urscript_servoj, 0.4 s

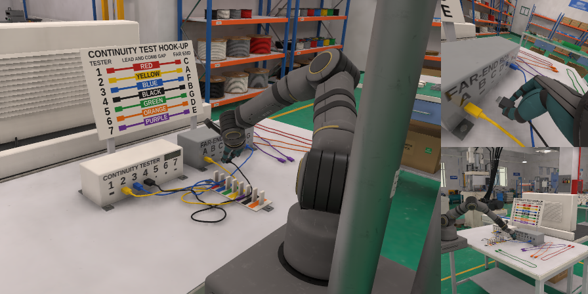R joints 65 53 51 101 71 -49 -34, 536 -279 38, 45 1 -89, 1 -100 -1, 7, tips 14 24 104, 14 51 105, 5 38 53. Torso joints 512. Base. Camera -200 564 525, 63 -68 -37, -73 -68 3
servoj([1.1296, 0.9271, 0.8859, 1.7551, 1.2411, -0.8591, -0.5938])
rq_move(232)
set_thumb([0.014, 0.024, 0.104])
set_index([0.014, 0.051, 0.105])
set_middle([0.005, 0.038, 0.053])
set_torso([0.512])
set_base([0.000, 0.000, 0.0000])

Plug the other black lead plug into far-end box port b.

servoj([1.1143, 0.9440, 0.8795, 1.7317, 1.2302, -0.8536, -0.5929])
rq_move(255)
set_thumb([0.015, 0.031, 0.102])
set_index([0.014, 0.044, 0.103])
set_middle([0.005, 0.037, 0.053])
